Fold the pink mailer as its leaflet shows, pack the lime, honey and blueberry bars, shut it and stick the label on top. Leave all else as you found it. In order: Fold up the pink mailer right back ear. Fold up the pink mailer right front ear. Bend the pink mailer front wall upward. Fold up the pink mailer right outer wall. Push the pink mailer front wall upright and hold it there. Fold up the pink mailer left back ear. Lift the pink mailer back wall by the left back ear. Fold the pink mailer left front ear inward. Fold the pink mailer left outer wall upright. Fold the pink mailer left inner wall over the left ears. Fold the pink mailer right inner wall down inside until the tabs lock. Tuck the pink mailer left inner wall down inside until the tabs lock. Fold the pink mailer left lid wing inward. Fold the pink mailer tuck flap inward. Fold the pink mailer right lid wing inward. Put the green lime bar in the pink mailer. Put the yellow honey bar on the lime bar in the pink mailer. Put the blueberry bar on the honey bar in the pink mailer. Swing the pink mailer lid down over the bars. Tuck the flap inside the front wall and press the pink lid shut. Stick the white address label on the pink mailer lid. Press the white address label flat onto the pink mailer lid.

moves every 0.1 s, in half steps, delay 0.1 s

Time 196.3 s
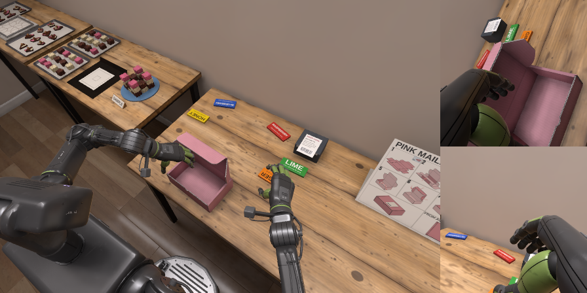C553 R524686352477573564542448574064t516507625i521586625m504586625r487586622l473589609e525670229 L443698377495600507403496475095t515508624i521398625m504399625r487398621l472399604e356674398

R526494441497498474500 L506416556505512498500t500504499i500496499m500498500r500498500l500497498
R515498460499498484500 L511444574503510499500t501507497i500493497m500491498r500492498l500493496
R504498482499500493500 L513474570503508499500t500504498i500497498m500497499r500497499l500497498
L514492562503508499500t500507496i500494496m500492496r500493497l500493496
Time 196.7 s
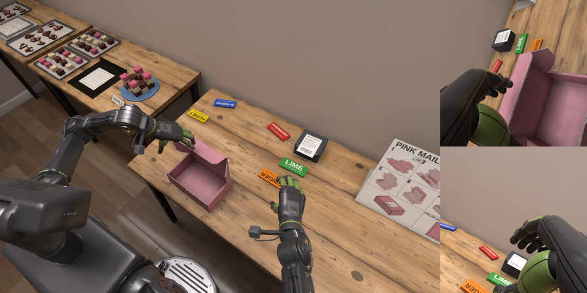C553 R531685341488577563532443575064t516507625i521586625m504586625r487586622l473589609e521647220 L445683389496599510401498483096t515515622i521392623m504392624r487392621l472396602e357665400

L513498560503506499500t500503498i500497498m500498498r500498499
L512498559504506497500t500505497i500494497m500494496r500494496l500494495
L509498555504506497500t500502499i500498499m500498499r500498499l499497498
L509500555504506497500t500503497i500495496m500494496r500494496l500496497
